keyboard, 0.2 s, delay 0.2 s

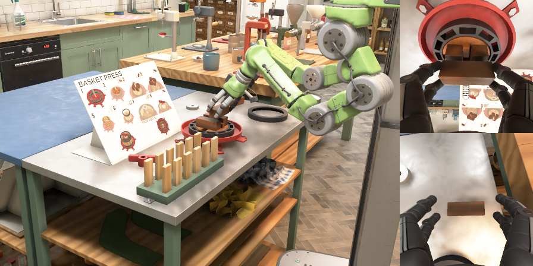R 194 551 2057, -41 84 36, 66 0 76, 102, tips 18 -59 147, 18 59 147, -18 59 147, -18 -59 147. L 88 498 1566, -46 84 29, -53 0 -85, 84, tips 18 51 146, 18 -49 147, -18 -49 147, -18 51 146. Base. Camera 630, 1 36 93, 100 -2 0

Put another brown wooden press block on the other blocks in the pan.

L> a2 f7 w1 x15
